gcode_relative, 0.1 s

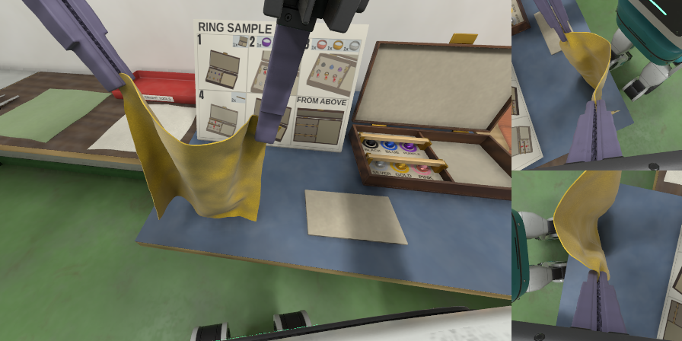R 336 -46 232, 3 16 -99, 98 -21 0, 2. L 378 116 287, -20 -34 -92, -86 51 0, 2. Base. Head -7 49. Camera 148 -10 374, 65 -8 -75, -12 -99 0

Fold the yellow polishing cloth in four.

T1 G91 G1 X-3.3 Y-8.6 Z13.0 A-4.1 B0.7 C0.6 S0.2
T2 G91 G1 X-3.7 Y2.5 Z-1.8 A-3.4 B1.6 C5.1 S5.0
